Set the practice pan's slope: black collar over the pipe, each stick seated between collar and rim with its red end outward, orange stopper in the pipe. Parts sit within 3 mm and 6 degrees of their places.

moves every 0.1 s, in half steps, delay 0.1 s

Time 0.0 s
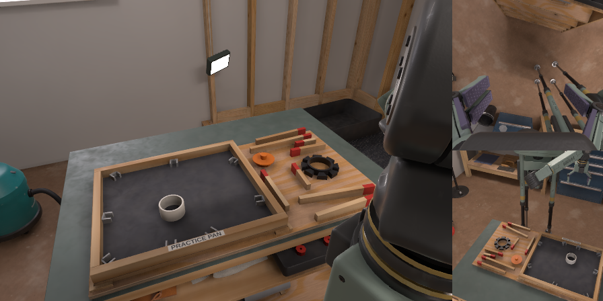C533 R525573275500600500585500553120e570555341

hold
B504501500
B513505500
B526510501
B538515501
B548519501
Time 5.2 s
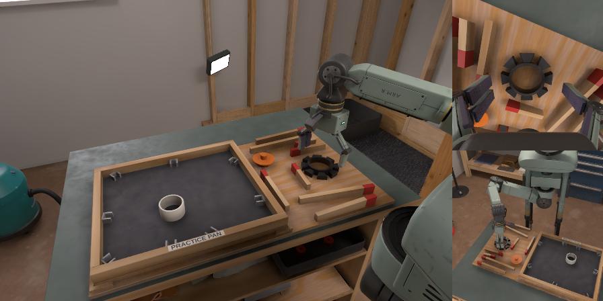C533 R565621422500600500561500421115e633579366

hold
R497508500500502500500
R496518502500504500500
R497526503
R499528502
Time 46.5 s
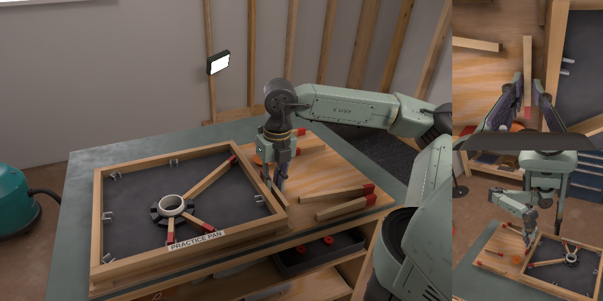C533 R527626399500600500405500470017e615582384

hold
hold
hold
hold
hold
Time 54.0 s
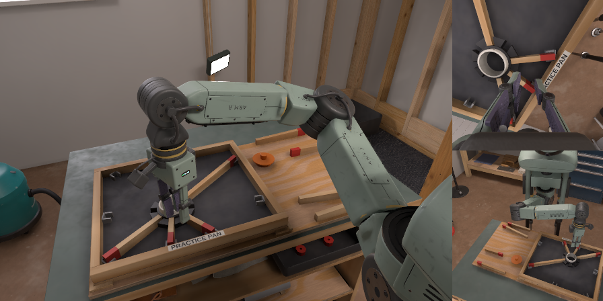C533 R474610363499600500569501427025e555574396

R619500521498518499500
R619498521498518499500e625510489
R619500521498516499500e634494470
R616500521500516497500e632498460
R615500520500516497500e633492443
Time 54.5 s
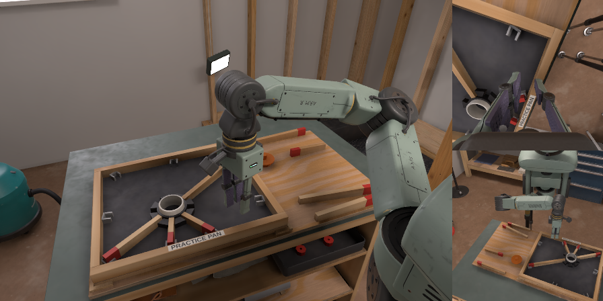C533 R509611369498600500555501417025e597576392

R616502521497516497500e630504435
R616502521498516499500e627500417
R619506521498516499500e624502401
R619510521500516497500e616498386
R609516520500516497500e597498383
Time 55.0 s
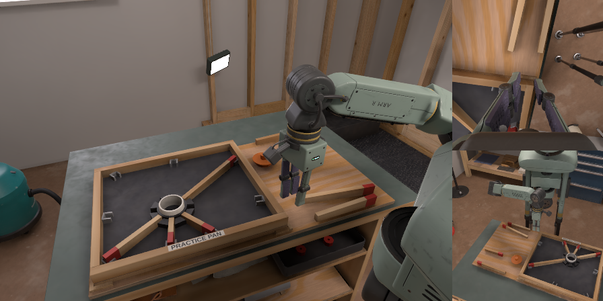C533 R541612374499600500542500409025e631577368

R598518518498514499500e578496385
R582518515498512499500e559498400
R563516512501508498500e539510433
R543514508501506498500e524518463
R525510505e514514480
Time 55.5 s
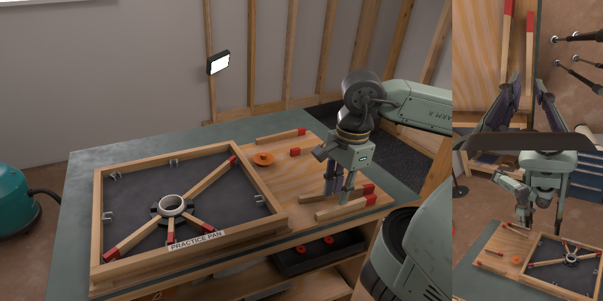C533 R563616378499600500532500405025e645579345

R510504503
hold
R500500500
hold
R500502500
R500508500
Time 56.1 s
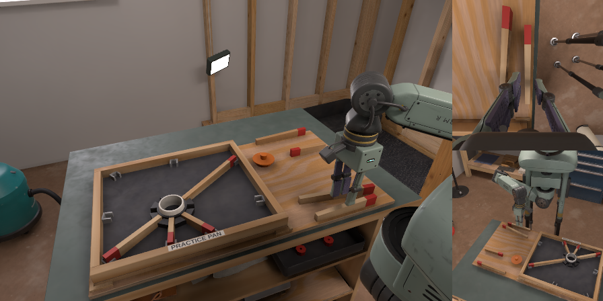C533 R565617378500600500531500405025e646580344

R500518500
R500526500
R500528500
R500526500
R500522500
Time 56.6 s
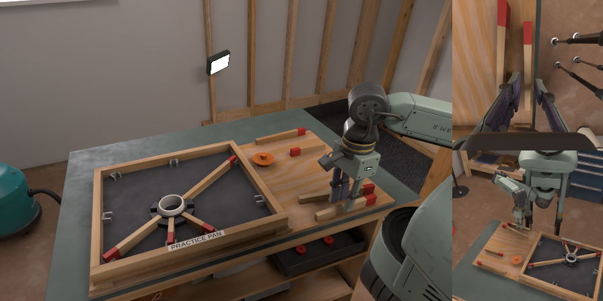C533 R565623378500600500531500405025e647583345

R500518500
R500512500
hold
hold
R500500500500500500475
hold
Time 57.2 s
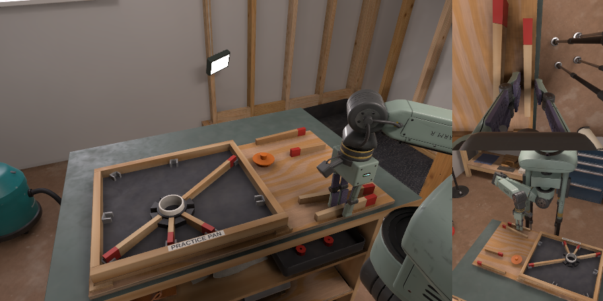C533 R565626378500600500531500405025e647584345

hold
hold
hold
hold
hold
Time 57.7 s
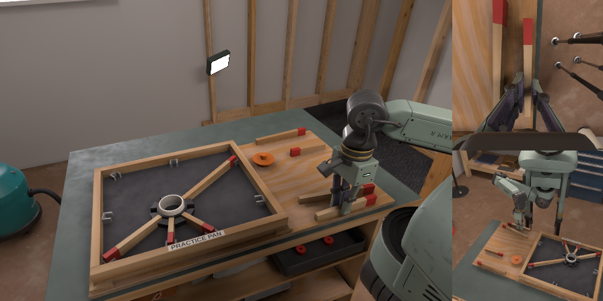C533 R565626378500600500531500405011e647584345

hold
hold
hold
R500486500
R500470500
